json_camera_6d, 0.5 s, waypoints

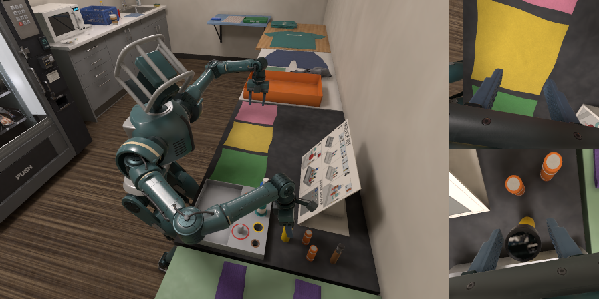R 235 270 871, 27 77 58, -24 63 -74, 63. L 175 -254 1324, 1 77 63, 97 14 -19, 60. Base. Camera 863, -2 -77 -64
{"right": {"position": [0.235, 0.270, 0.871], "rotation": [0.933, -0.065, -0.354, -0.236, 0.634, -0.737], "gripper": 0.063}, "left": {"position": [0.175, -0.254, 1.324], "rotation": [0.230, -0.618, 0.752, 0.973, 0.137, -0.185], "gripper": 0.060}, "base": [0.000, 0.000, 0.000]}

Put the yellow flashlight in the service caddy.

{"right": {"position": [0.235, 0.270, 0.871], "rotation": [0.933, -0.065, -0.354, -0.235, 0.634, -0.736], "gripper": 0.050}, "left": {"position": [0.175, -0.254, 1.325], "rotation": [0.230, -0.618, 0.752, 0.973, 0.138, -0.185], "gripper": 0.060}, "base": [0.000, 0.000, 0.000]}
